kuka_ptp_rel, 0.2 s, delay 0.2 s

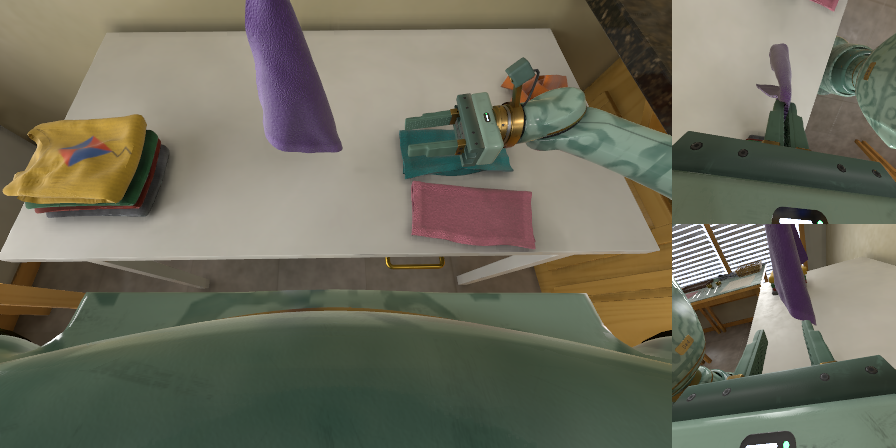R joints 58 62 -70 106 -40 54 -111, 437 -132 948, 0 98 -18, 100 0 -1, 46. L joints 114 27 -67 96 164 -140 41, 447 91 1178, 0 -14 -99, -100 0 0, 4. Torso joints 283. Base. Head 0 69. Camera 145 0 1292, 36 0 -93, 0 -100 0

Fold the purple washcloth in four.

L: GRIP(5.4)
